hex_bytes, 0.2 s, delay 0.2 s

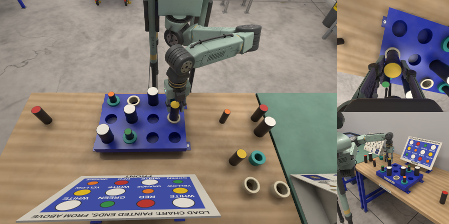R 45 614 423, 0 100 0, -96 0 -28, 39. Base. Camera 770, 3 84 54, 100 -3 0

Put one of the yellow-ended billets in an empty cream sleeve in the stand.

8018058C3800800800C21800800800
